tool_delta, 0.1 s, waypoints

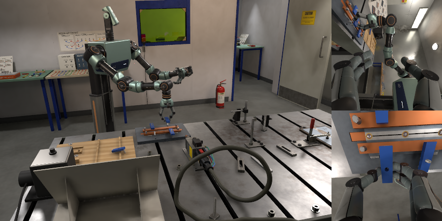R -16 629 1567, -2 100 0, -98 -2 -19, 18, tips 0 -17 145, 12 18 146, -12 17 146. L 58 413 1901, -52 4 -85, -8 -100 0, 64, tips 0 41 146, 12 -40 147, -12 -40 147. Base. Camera 707, -1 34 94, 100 4 0

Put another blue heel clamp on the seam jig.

R500499498500500499486t500522489i500480492m500481492 L500500500501500500499t500499500i500500500m500500500 B500499500
